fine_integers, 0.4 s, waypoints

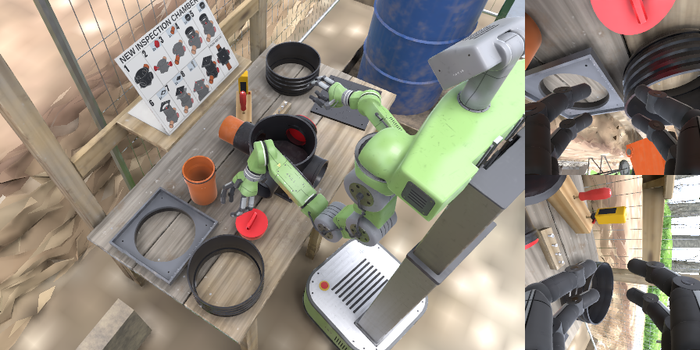R 622 -178 291, 93 14 -35, 35 0 94, 32, tips 18 -24 147, 18 24 147, -18 24 147, -18 -23 146. L 464 363 193, 6 54 -84, -99 11 0, 46, tips 18 31 146, 18 -31 146, -18 -31 146, -18 31 146. Base. Camera -150 749 1474, 42 -36 -83, -65 -76 0
62247,-17756,29105,14179,15666,11391,3224,1813,-2421,14704,1842,2403,14652,-1842,2352,14660,-1842,-2350,14615,46357,36291,19325,-17744,19914,5261,4554,1842,3097,14639,1842,-3057,14623,-1842,-3057,14623,-1842,3058,14624,0,0,0

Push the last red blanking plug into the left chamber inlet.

62211,-17837,29105,14177,15667,11388,3287,1813,-2421,14709,1842,2394,14657,-1842,2373,14638,-1842,-2326,14605,43055,30236,10749,-17954,19717,5389,4535,1842,3119,14667,1842,-3088,14629,-1842,-3088,14629,-1842,3088,14629,10,-17,0
